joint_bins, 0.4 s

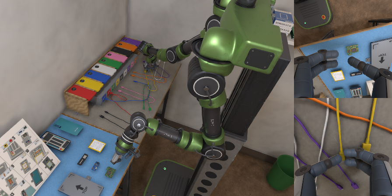R joints 31 35 42 -39 -94 -58, 511 -566 4, 0 -8 -100, 84 54 -4, 3, tips 0 -10 128, 12 10 130, -12 10 131. L joints 12 -26 133 -33 -81 -123, 328 333 121, 8 1 -100, 34 94 3, 19, tips 0 18 129, 12 -17 131, -12 -17 131. Torso joints 749. Base. Camera 86 856 1063, 21 -70 -68, -93 -36 9

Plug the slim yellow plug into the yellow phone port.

128 124 140 128 121 123 1 128 130 127 128 126 127 128 126 127 128 128 128 128 128 128 37 128 128 128 128 128 128 128 128 128 128 128 128 128
